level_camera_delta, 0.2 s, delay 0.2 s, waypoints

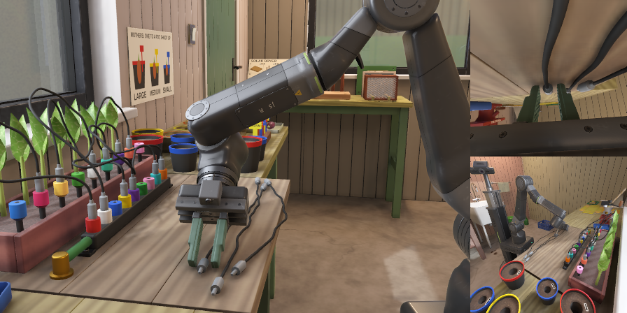R -46 299 641, -11 59 -80, 99 0 -14, 24. Base. Camera 314, 0 22 98, 100 0 0

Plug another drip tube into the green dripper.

R500501500501499501476 B500500500
